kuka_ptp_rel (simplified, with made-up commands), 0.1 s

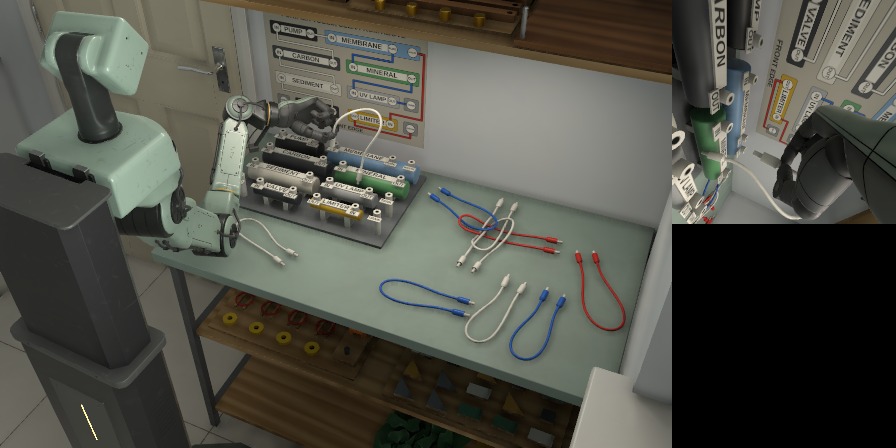R joints -21 36 84 -67 -80 -23, 757 -2 189, 4 -95 -31, 100 4 0, 0, tips 22 48 130, 25 65 130, 8 54 76, -14 52 67. Torso joints 557. Base. Camera -627 -809 1249, 65 39 -65, 48 -88 -4

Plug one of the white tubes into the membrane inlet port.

PTP_REL {A1 0.14, A2 0.60, A3 -2.59, A4 0.08, A5 0.03, A6 3.70}
SET_thumb({thumb_x 0.5, thumb_y 2.1, thumb_z -2.1})
SET_index({index_x 1.0, index_y -2.0, index_z -2.2})
